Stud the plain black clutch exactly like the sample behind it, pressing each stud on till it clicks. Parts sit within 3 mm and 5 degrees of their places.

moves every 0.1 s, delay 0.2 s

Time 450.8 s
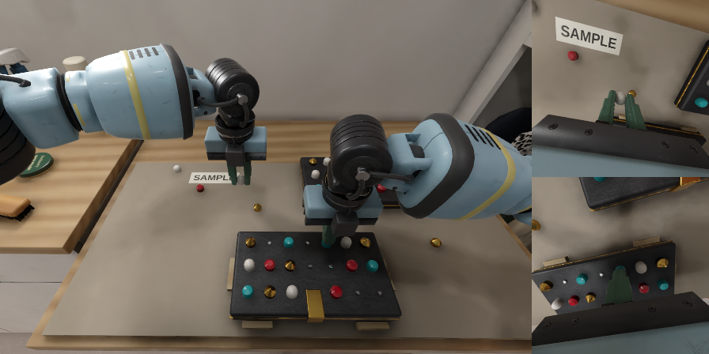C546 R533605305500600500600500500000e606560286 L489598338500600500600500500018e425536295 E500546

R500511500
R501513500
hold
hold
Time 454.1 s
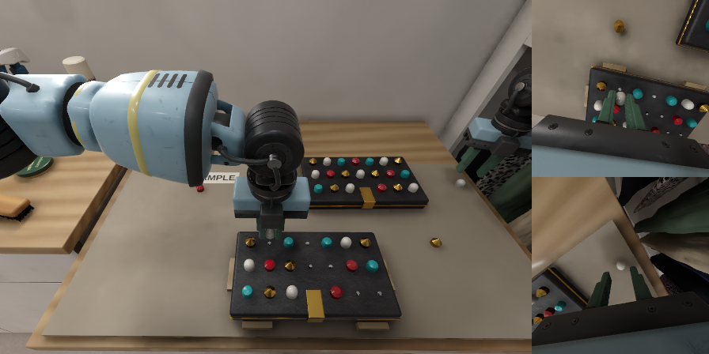C546 R628607351499600500594501466034e623552275 L505599306500600500600500500018e429533296 E500546

L500511500
L500519499
L500517500
L500510500
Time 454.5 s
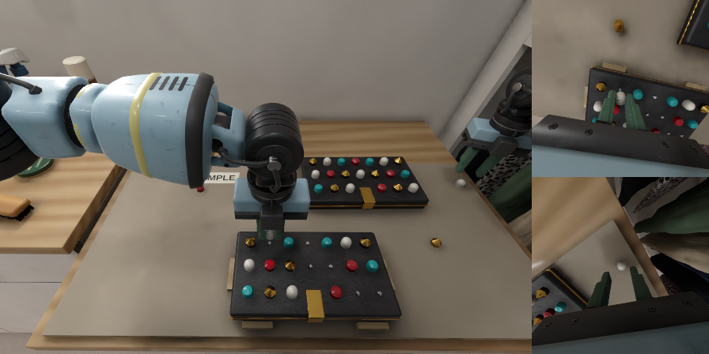C546 R628607352500600500594500466034e623552275 L505601306500600500600500500018e430534296 E500546

L500507500
L500506500
hold
L500501500
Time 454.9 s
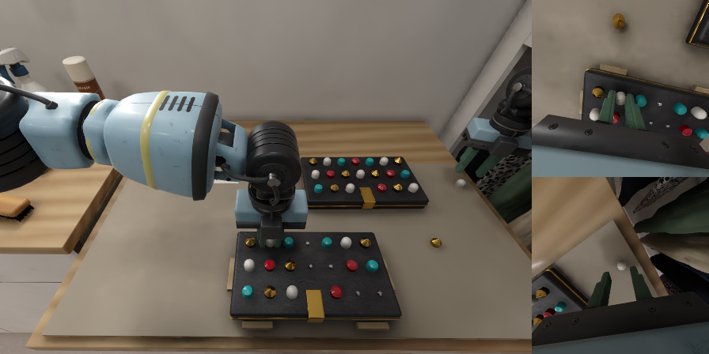C546 R628607352500600500594500466034e623552275 L505606306500600500600500500018e430537296 E500546

hold
hold
L500501500500500500510
L500501500500500500507
hold
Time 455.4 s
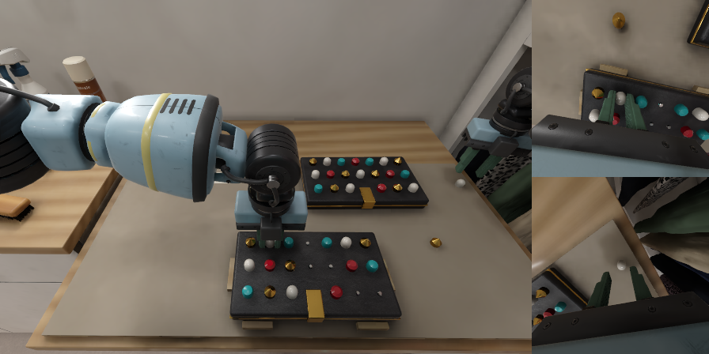C546 R628607352500600500594500466034e623552275 L505607306500600500600500500019e430537296 E500546

hold
L500494500
L500485501
L500483501
